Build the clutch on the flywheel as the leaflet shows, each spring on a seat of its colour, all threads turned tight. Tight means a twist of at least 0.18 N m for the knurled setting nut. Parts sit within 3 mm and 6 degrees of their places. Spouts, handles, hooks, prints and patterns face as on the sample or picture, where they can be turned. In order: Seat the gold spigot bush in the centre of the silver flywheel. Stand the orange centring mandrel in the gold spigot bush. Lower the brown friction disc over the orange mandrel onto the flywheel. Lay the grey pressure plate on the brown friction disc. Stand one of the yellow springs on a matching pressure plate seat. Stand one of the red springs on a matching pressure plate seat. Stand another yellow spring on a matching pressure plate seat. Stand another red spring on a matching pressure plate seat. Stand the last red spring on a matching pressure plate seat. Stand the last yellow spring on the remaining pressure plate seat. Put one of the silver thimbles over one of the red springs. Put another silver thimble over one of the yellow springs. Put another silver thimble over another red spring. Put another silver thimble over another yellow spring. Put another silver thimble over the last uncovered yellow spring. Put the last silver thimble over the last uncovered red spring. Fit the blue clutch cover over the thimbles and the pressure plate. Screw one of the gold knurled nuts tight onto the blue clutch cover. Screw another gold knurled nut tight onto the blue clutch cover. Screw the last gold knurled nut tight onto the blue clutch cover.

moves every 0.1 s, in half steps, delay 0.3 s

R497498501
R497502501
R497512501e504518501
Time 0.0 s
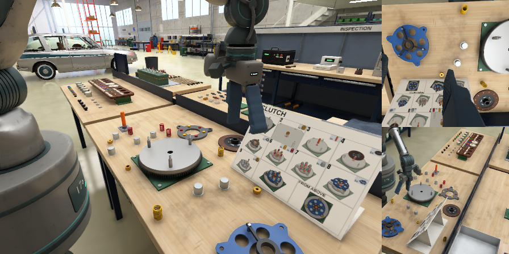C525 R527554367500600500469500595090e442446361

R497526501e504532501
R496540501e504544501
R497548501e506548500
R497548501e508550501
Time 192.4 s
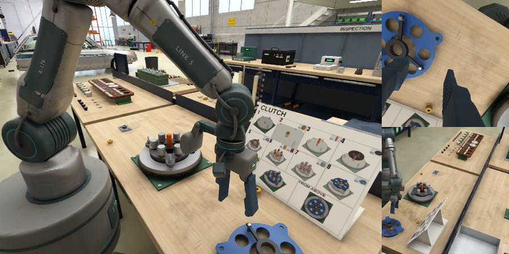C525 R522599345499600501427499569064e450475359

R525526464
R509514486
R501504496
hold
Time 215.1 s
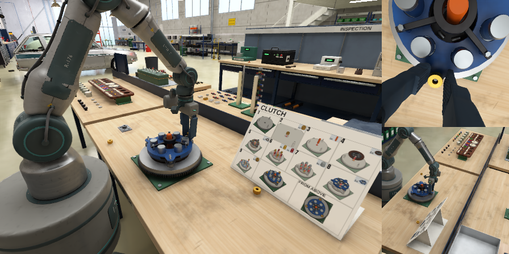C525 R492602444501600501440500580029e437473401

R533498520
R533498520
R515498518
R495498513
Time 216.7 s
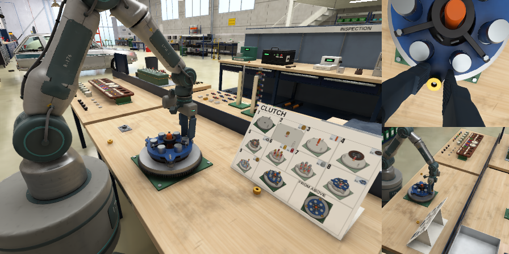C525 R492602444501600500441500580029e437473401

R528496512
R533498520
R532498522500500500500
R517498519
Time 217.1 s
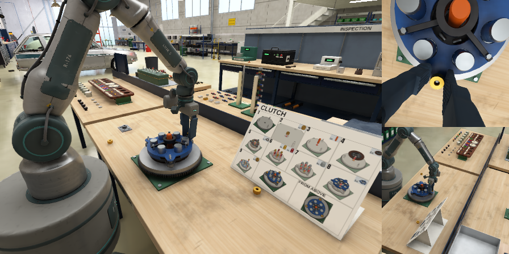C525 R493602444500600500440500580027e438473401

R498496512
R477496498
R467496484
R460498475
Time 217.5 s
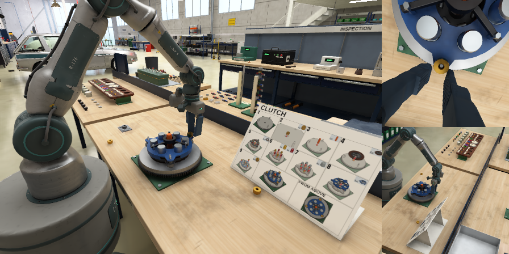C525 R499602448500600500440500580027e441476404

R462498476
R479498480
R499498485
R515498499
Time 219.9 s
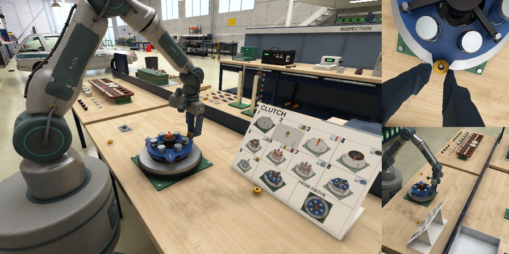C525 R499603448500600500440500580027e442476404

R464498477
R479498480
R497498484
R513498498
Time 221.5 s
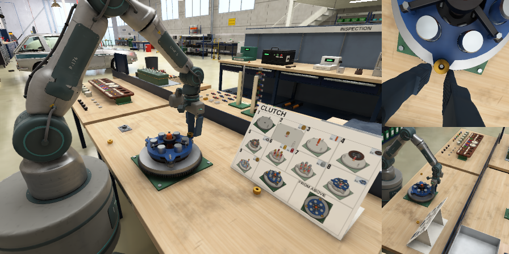C525 R499603448500600500440500580027e442476404

R459496473
R478498477
R497498484
R515500499
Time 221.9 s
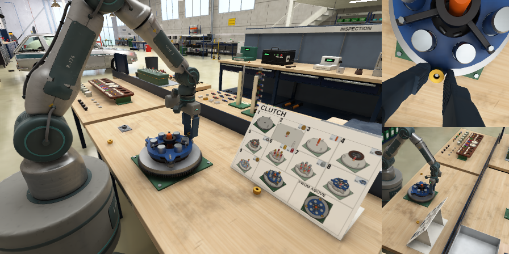C525 R494602445501600500440500580029e439474402

R528498512
R535498521
R536498523
R521498520
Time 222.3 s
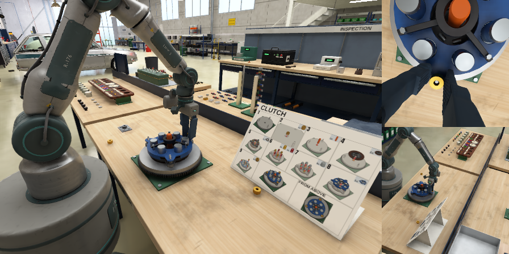C525 R493603444500600500440500580027e438473401

R502498513
R477498498
R467496484
R460498475
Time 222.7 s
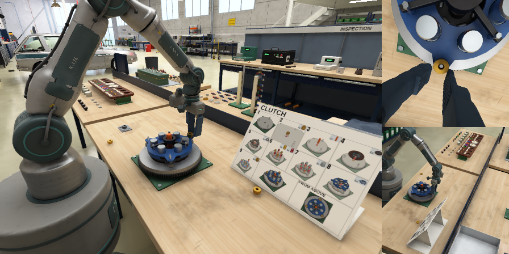C525 R499603448500600500440500580027e442476404

R459498473
R474498476
R495498483
R513498498
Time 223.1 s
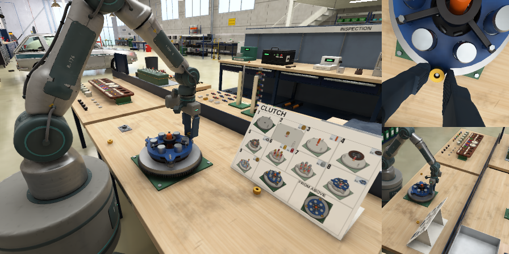C525 R494603445501600500440500580029e439474402

R522498510
R518498510
R507498505500500500473
hold
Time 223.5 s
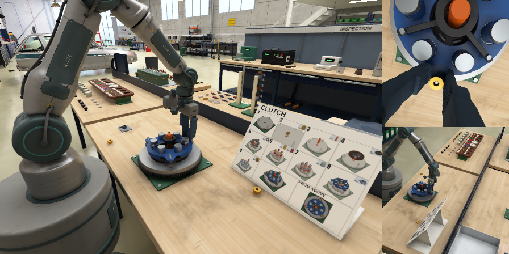C525 R493603444500600500440500580027e438473401

hold
hold
hold
hold
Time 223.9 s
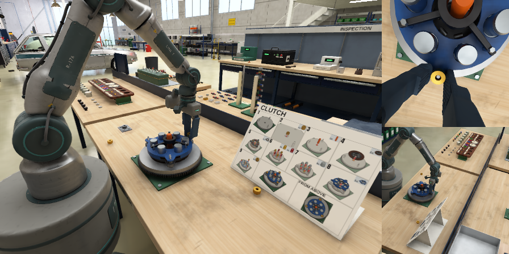C525 R495603445500600500440500580025e439474402

R499498497499506497500
R503498499499530497500
R504498501498560499500
R508498501500588500500
R510498501501604498500
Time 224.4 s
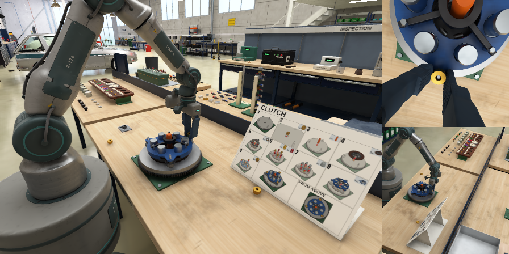C525 R495603445500600501441499581025e439474402

R511496500501612498500
R512498496501616498500
R509498493500616500500
R507498492500612500500
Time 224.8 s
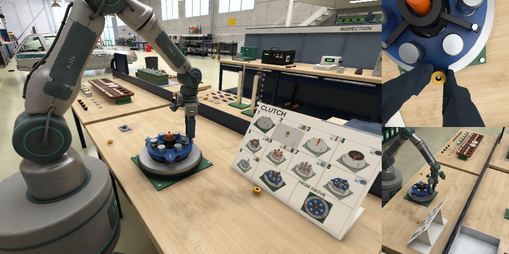C525 R496603445500600500492500600024e440475402

R506496494500600500500
R505496493498582499500
R502496494498546499500
R501496498501516498500
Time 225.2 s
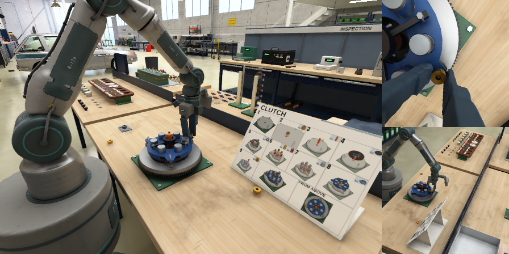C525 R499603445500600501566500575025e441475402

R500496500501504498500
hold
hold
R501496496500534500500
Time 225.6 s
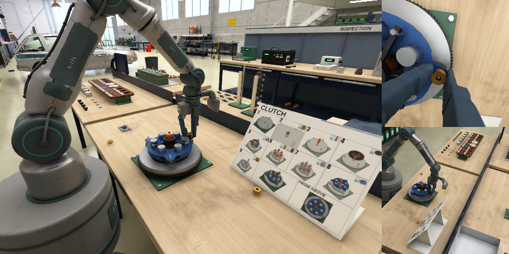C525 R499603444500600500589500546024e442475402

R503496492500562500500
R503496492500552500500
hold
hold
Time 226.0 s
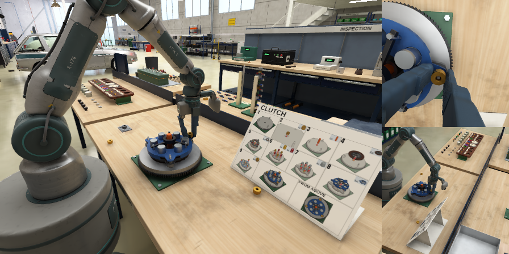C525 R500603443500600500595500532025e442475402

hold
R499496496500532500500
R498496493500564500500
R498496489500592500500
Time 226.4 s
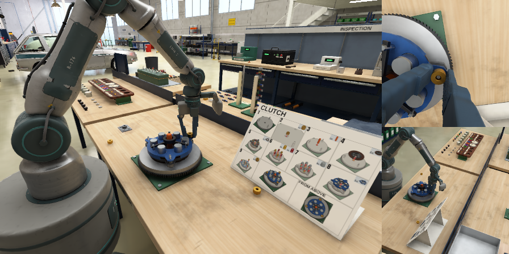C525 R500603443500600500599500517024e442475401

R496496488500606500500
R494496487499600502500
R493496491500582500500
R496496494500548500500
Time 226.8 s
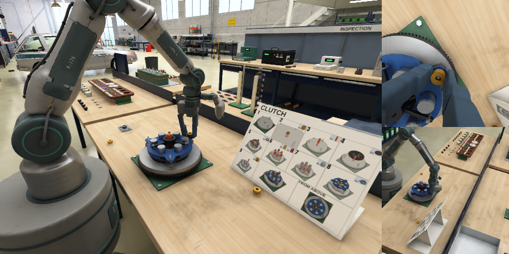C525 R500603441500600500595500470025e441475401

R499496497502520501500
R499496497
hold
R499496497500500500510
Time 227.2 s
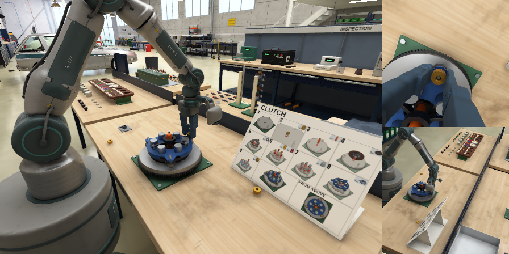C525 R499603440500600500571500429024e441474400

R499496497500500500506
hold
hold
hold
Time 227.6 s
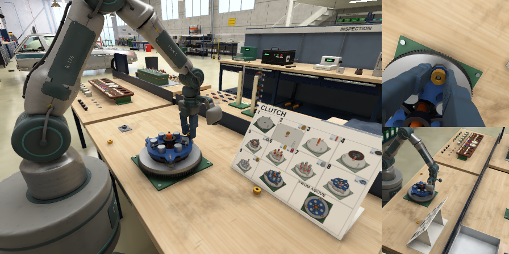C525 R499602440500600500570500429033e441474400

hold
R503492499502472501500
R506488502502440501500
R506488506500410500500
R505494510500394500500
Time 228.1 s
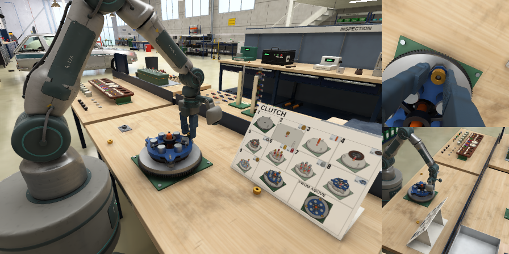C525 R499602440500600500570500429030e441474400

R502498513500386500500
R498498512500384500500
R495496513501384498500
R493496513503386499500
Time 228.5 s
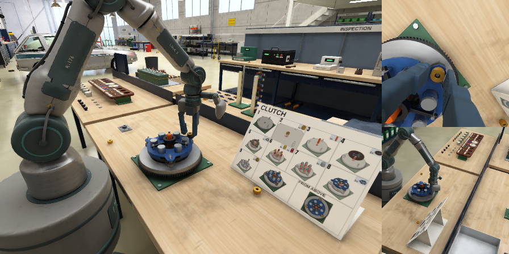C525 R500601442500600500598500479030e441474400

R490498509502386501500
R487498508500384500500
R485498505500384500500
R484496503500386500500
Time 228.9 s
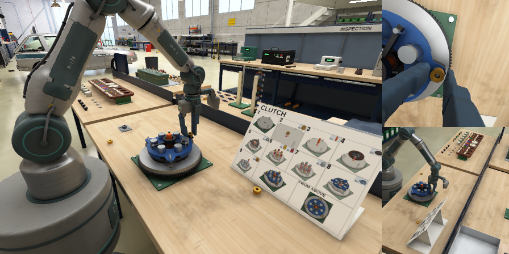C525 R500601445500600500582500558030e441475402

R484496498502386501500
R485498495502384501500
R484498492500384500500
R486498491500386500500
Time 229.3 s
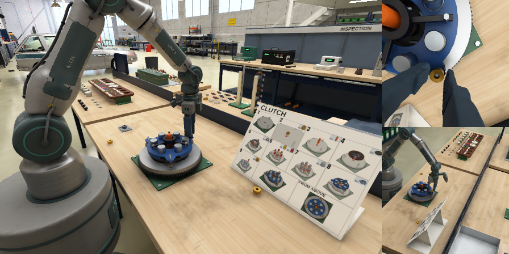C525 R497601446500600500522500598030e440474402

R488496487500386500500
R491498484500384500500
R493498485500384500500
R495498483500386500500
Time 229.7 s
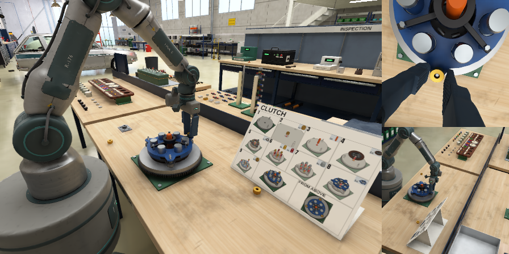C525 R494601445500600501435500576030e438473401

R500498483500386500500
R504498482500384500500
R505498485500384500500
R507498487498384499500
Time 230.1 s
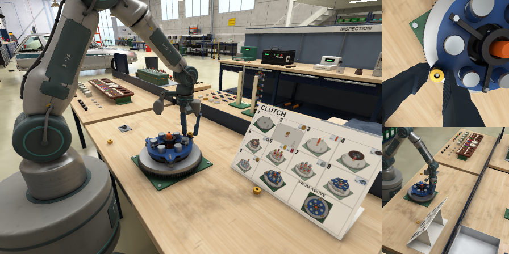C525 R493601443500600501400500503030e437472400

R510500489499384497500
R512504491501388498500
R510504495500402500500
R509504499500422500500
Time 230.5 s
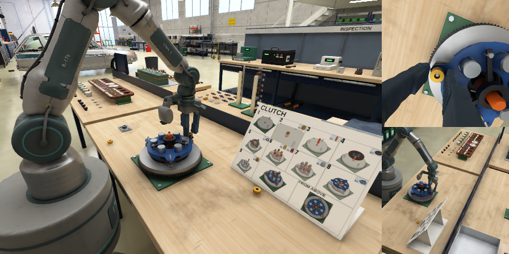C525 R494601440499600501431500428030e438472399

R504502501500454500500
R500498500501484498470
R498496499
hold
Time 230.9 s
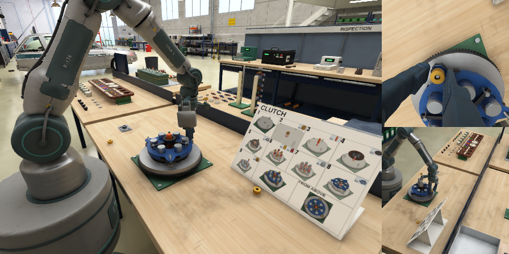C525 R497602439499600500495500400030e440473399

hold
R499498497500506500500
R494498498502530501500
R492498499502560501500
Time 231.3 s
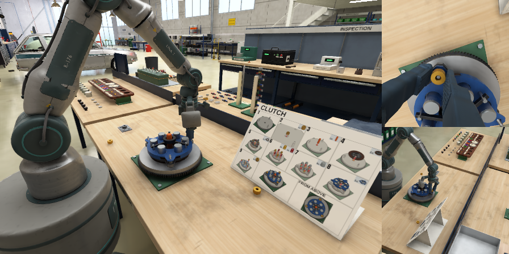C525 R497602439500600500502500400024e439473399

R489498500502590501500
R488498504500608500500
R489498507500616500500
R491498507502618501500
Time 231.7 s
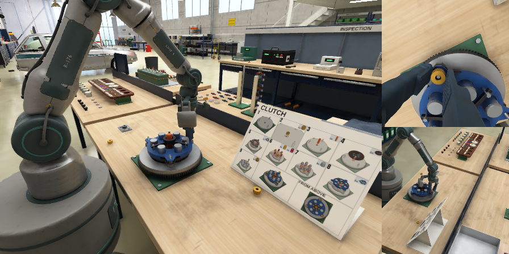C525 R496602439500600500482500402025e439473399

R494498511502620501500
R494498511502618501500
R498498512500618500500
R500498511500618500500
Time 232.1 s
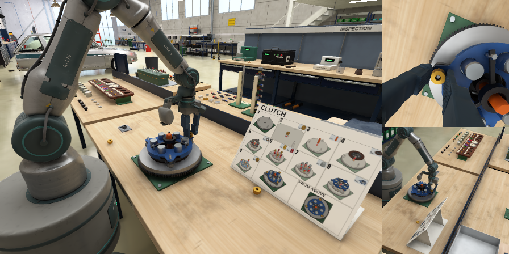C525 R494602440500600500424500435025e438473400

R503498510500618500500
R506498508503618499500
R508498507501618498500
R509498505500618500500
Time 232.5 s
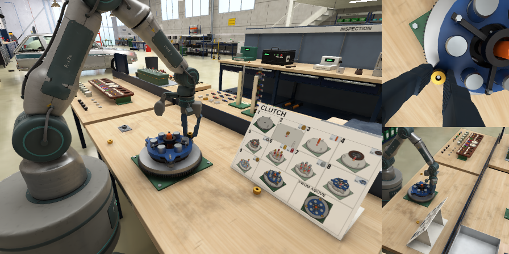C525 R494602443499600500403500523025e438473401

R509498503500618500500
R511498500500618500500
R511498498501618498500
R510498495501618498500
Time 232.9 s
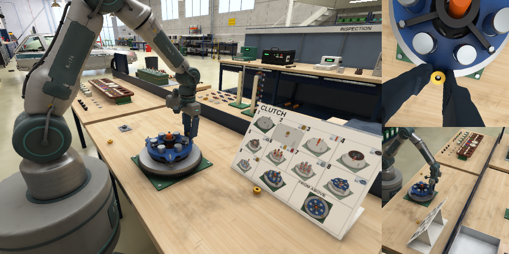C525 R495603445500600500442500582025e439474402

R509498493500618500500
R508498490500616500500
R506498489498618499500
R505498487498620499500
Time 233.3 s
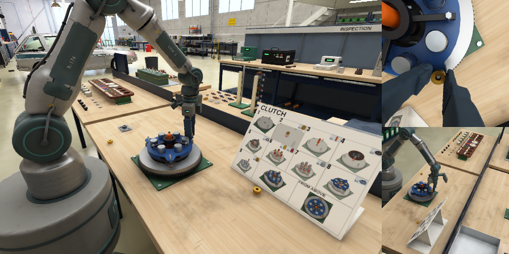C525 R498603445500600501532499595025e441475402

R503498486500618500500
R501496485500616500500
R497496484500618500500
R495496485499616502500
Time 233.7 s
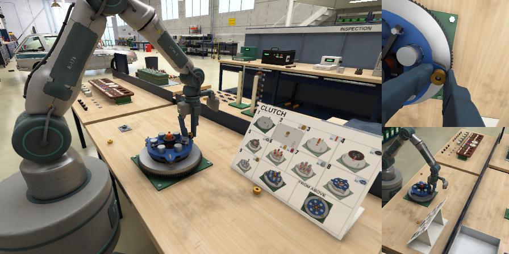C525 R499603444500600500592500540025e442475402

R493496489499602502500
R494498494499582502500
R495498496500548500500
hold
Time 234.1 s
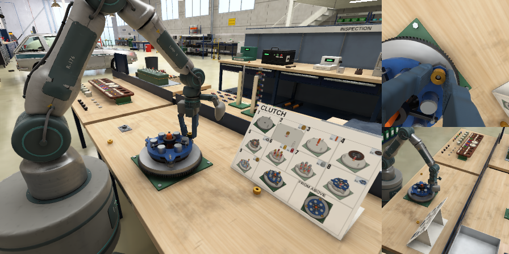C525 R500603441500600501595500469025e441475400

hold
hold
R499498497499502502510
R499498497499502502506
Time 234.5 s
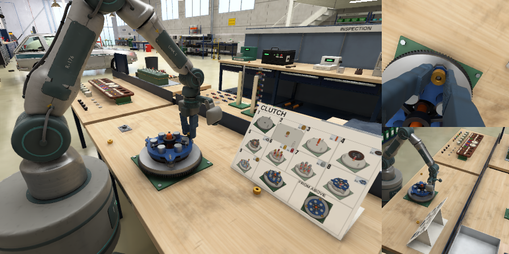C525 R499603440500600500570500429024e441474400

hold
hold
hold
hold
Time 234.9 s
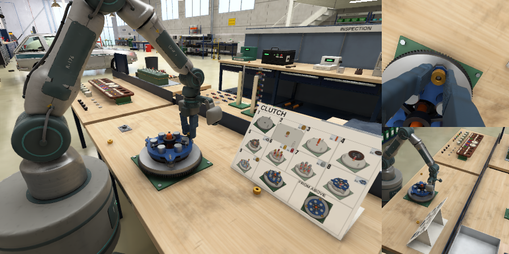C525 R499603440500600500570500429029e441474400

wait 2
R499496497
R499492496
R499478496
R497460497
R484434503500492500500
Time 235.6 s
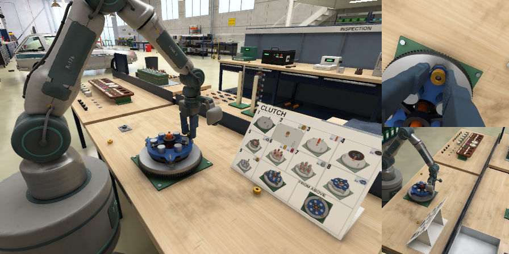C525 R499602440500600500570500428030e441474400

R468418508501484498500
R439426517501470498500
R414446522500460500509
R399472528498452499500
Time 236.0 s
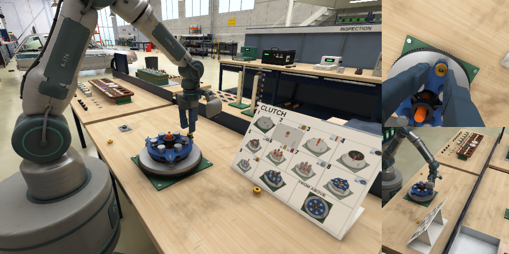C525 R497593441500600500572500431030e437472397

R394490530498448499500
R392504530500446500500
R392510530500448500500
R392518530500448500500
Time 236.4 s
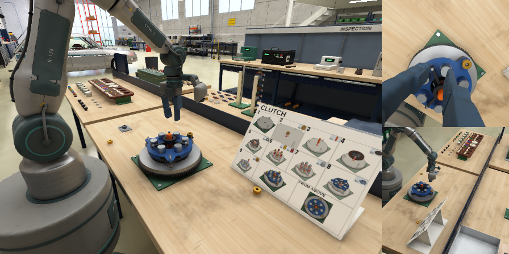C525 R482584445501600500587499451030e423465393

R392522530500448500500
R394526528502450501500
R394530528502450501500
R394534528502450501500
